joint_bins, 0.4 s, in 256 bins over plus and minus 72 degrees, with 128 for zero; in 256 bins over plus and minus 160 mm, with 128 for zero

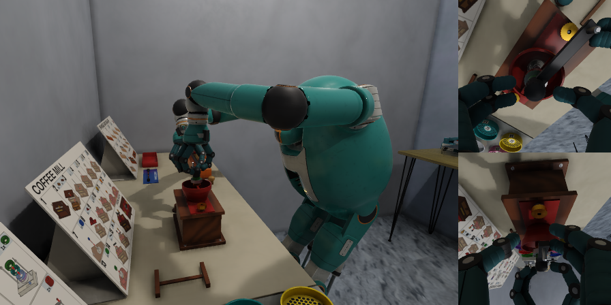R joints 82 48 -50 96 95 -68 -121, 516 2 176, 1 61 -79, -100 0 -1, 38, tips 0 -28 145, 12 27 146, -12 27 146. L joints 101 50 -67 98 -92 95 -75, 507 102 190, 5 3 -100, -82 -57 -6, 42, tips 0 30 129, 12 -29 130, -12 -29 130. Torso joints 429. Base. Camera 632 866 442, -28 -93 -24, -96 28 2

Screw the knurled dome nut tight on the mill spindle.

128 128 128 128 128 128 128 76 128 128 128 128 128 128 128 128 128 128 126 129 124 129 132 204 85 128 128 128 128 128 128 128 128 128 128 128 128 128
